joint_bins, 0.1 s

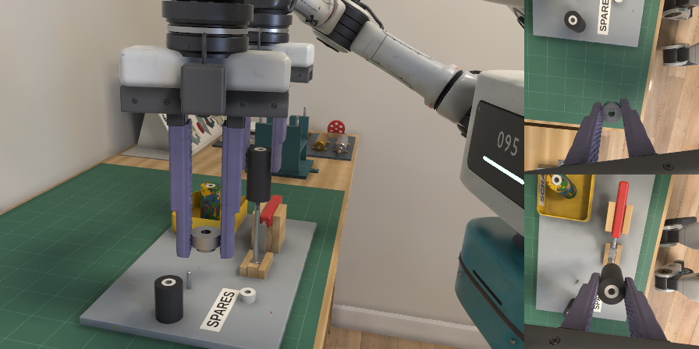R joints 119 29 -92 92 -64 102 -12, 436 -119 192, 0 0 -100, -97 23 0, 35. L joints 130 27 -112 80 -55 94 139, 487 155 198, 0 0 -100, -100 -2 0, 26. Torso joints 221. Camera 450 551 393, -3 -95 -31, -100 1 4

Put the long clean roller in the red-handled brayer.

128 128 128 129 128 127 128 50 128 128 128 128 128 128 128 32 128
